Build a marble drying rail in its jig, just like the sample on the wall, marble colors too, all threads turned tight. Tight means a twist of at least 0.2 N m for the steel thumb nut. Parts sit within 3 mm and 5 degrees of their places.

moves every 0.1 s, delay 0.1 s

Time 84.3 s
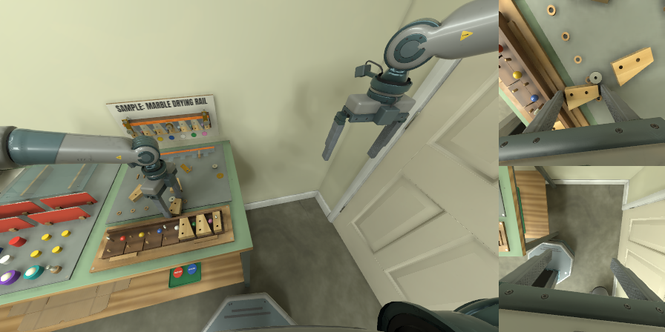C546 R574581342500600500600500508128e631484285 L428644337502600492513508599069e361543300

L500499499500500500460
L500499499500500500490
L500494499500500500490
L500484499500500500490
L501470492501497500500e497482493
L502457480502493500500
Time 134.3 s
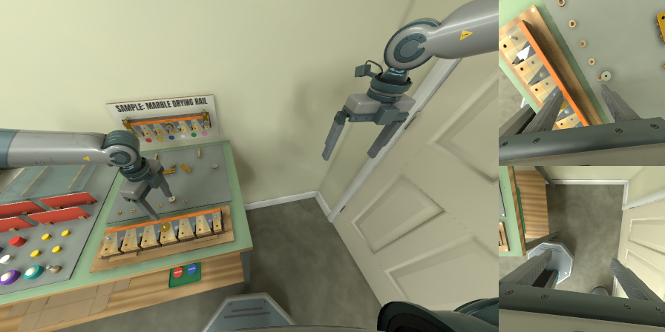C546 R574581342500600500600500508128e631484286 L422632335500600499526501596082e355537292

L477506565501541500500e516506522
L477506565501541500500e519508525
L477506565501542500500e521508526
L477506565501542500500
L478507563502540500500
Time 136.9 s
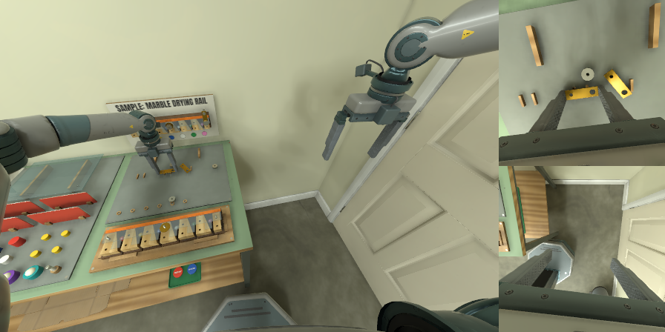C546 R574581341500600500600500508128e631484285 L404645385500600500598500521069e372549311

L505480494500497500500
L514477486500491500500
L527479476500482500500e497482496
L539484466500474500500e498483497
L548489458500468500500e500483498
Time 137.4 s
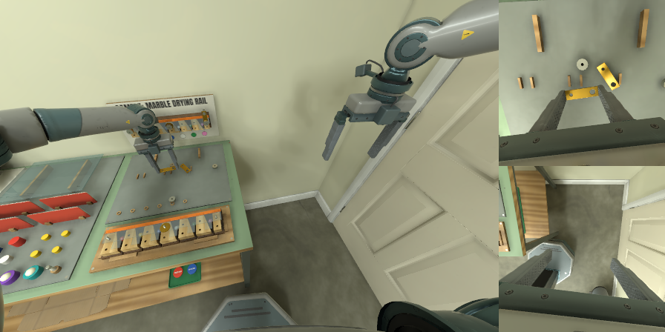C546 R574581342500600500600500508128e631484285 L412637378500600501592500540069e370542309

L551492454499466499500
L552492454499465499500
L552492454499464499500
L552493454499464499500
L552493454499465499500e516489512
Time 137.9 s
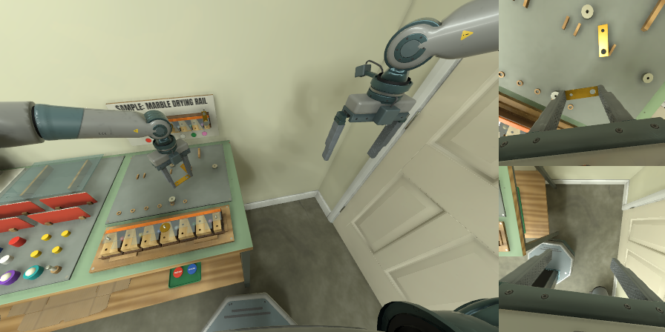C546 R574581342500600500600500508128e631484285 L436634358499600501557500582069e372537310

L552492455500465499500
L552492454500465499500
L552493454499464499500
L551492454499464499500
L546497459499468499500e534496521
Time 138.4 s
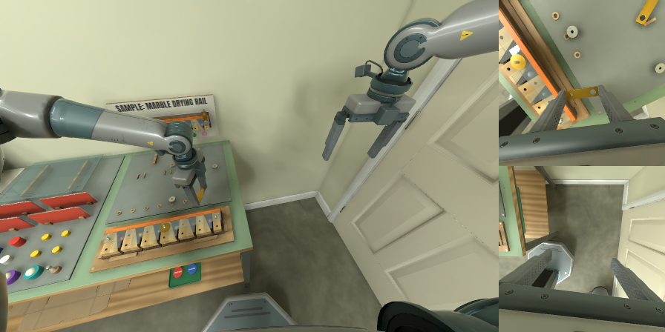C546 R574581342500600500600500508128e631484285 L462631335500600501498499600069e383532318

L538505466500474500500
L525509477500482500500
L512507487
hold
hold
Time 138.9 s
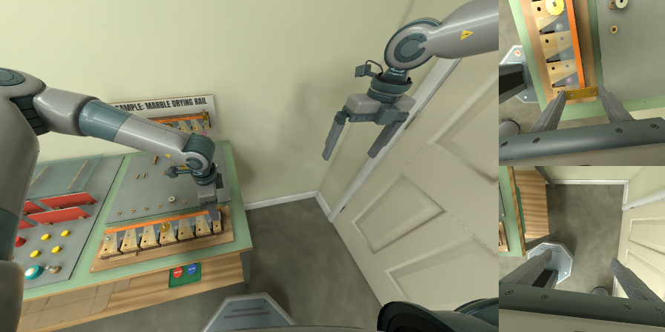C546 R574581342500600500600500508128e631484285 L470633328499600501478499598069e392533324

L499499499
hold
L500500499500499499500
L500501499499498499500
L499503499499497500500
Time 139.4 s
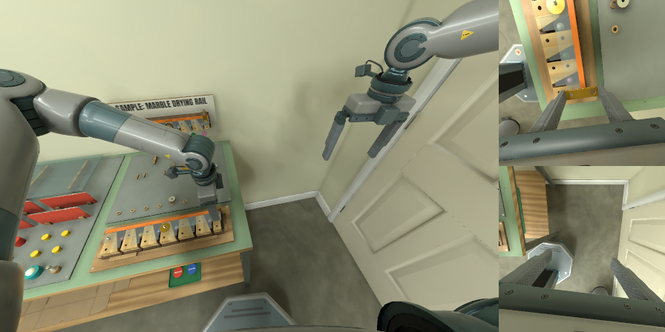C546 R574581342500600500600500508128e631484285 L470633328500600500477500597069e392533324

L499505500500498500500
L499507499
L500509499
L500509499
hold
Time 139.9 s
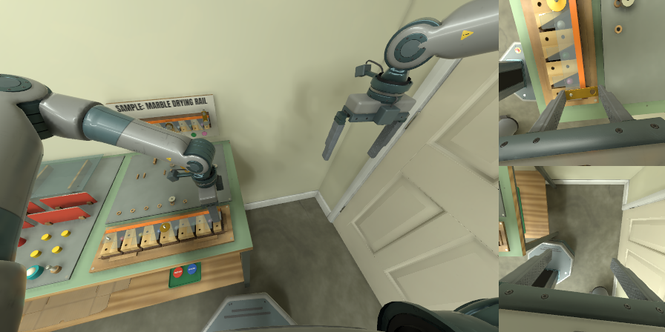C546 R574581342500600500600500508128e631484285 L470637328500600500475500597069e392536324

hold
hold
L500500499500500500513
hold
hold
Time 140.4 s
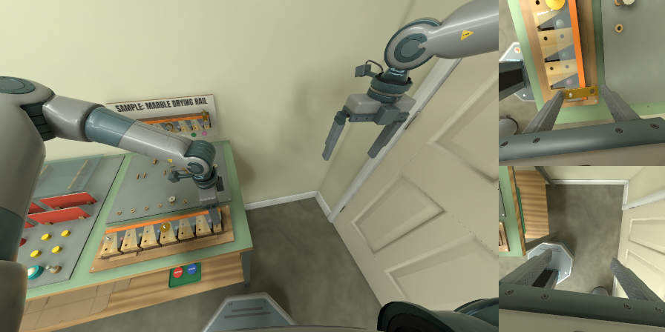C546 R574581342500600500600500508128e631484285 L470637328500600500476500597082e393537325

hold
L499494499
L499486499
L495480504501499499500
L488480513501496497500
L477487527501492495500e470494481
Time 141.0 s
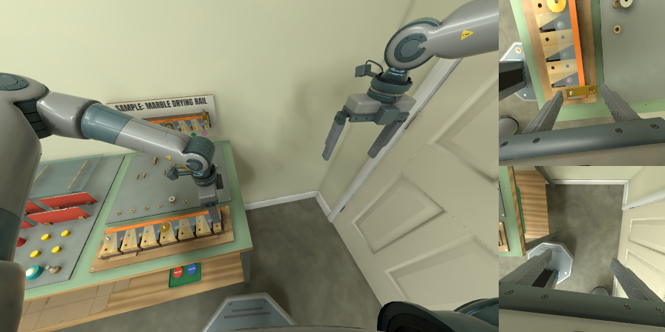C546 R574581342500600500600500508128e631484285 L469632330501600501474500597082e389533322

L466496541502489494500
L458503550503487493500
L455506554504486492500
L454506555504486492500
L455506555505485492500e473515479
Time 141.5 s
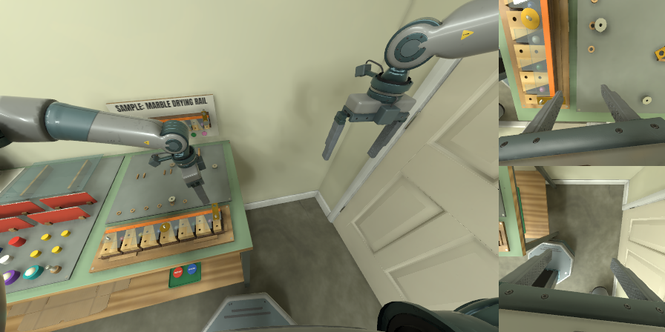C546 R574581342500600500600500508128e631484285 L454632349511599505457501590082e372538311

L455506555505485493500e479514483
L455506555506485493500e483515486
L455505556506486493500e487515489
L454506555507485493500e490515491
L459509550507487494500
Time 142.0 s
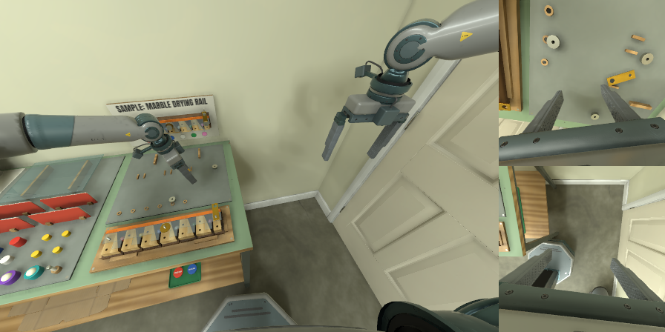C546 R574582342500600500600500508128e631484285 L433636375521597515438501578082e364544304

R500499499 L467514541506489496500
L478513527504493497500
L490509514502496499500
hold
hold
